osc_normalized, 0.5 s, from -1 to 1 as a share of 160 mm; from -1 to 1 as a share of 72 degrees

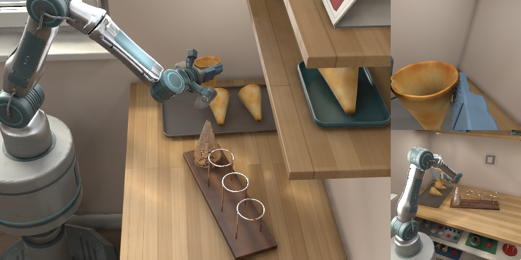R 641 -106 262, 79 54 -29, 55 -83 -7, 81. Base. Camera 149 -1480 1291, 22 72 -66, 96 -29 0

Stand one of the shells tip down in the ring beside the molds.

[-0.142, -0.876, 0.191, 0.062, -0.058, -0.314, -0.79, 0.000, 0.000, 0.000]
